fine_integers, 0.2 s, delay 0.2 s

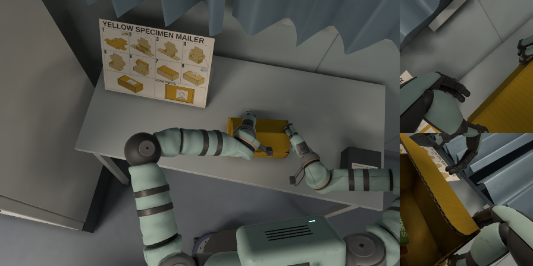R 490 -176 933, 68 6 -73, 67 34 66, 39, tips 11 14 105, 18 65 105, 4 64 105. L 497 -30 990, 8 -11 -99, -97 20 -10, 52, tips 13 -7 105, 17 -72 105, 3 -72 106. Base. Camera 94 168 2070, 35 -3 -94, -7 -100 0
48956,-17620,93332,14037,20535,6322,3877,1148,1350,10461,1776,6548,10545,355,6426,10459,49700,-3007,99030,19641,-24305,2202,5232,1276,-674,10476,1739,-7176,10542,337,-7155,10563,0,0,0

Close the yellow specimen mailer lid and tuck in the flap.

48967,-17687,93287,14032,20541,6320,3799,1248,1422,10382,1782,6421,10607,352,6348,10454,48665,-6430,95901,19983,-22516,676,5495,1268,-585,10466,1737,-7347,10541,339,-7410,10526,8,7,1
